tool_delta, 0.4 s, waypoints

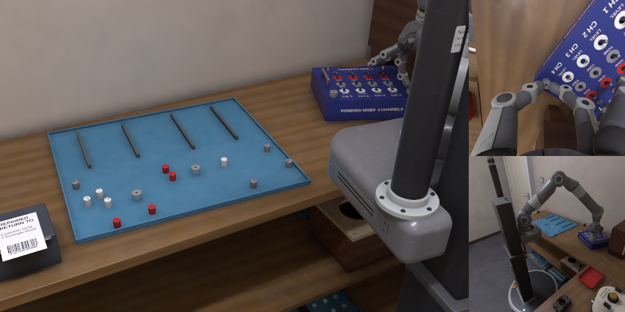R 491 642 1361, -3 100 3, -63 -4 78, 7, tips 0 -17 176, 30 124 157, 0 13 178, -30 124 158. Base. Camera 1549, 0 55 84, 100 0 0

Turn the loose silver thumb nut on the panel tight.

R499500494500504416502t500500500i500500500m500502501r500501499 B500500500
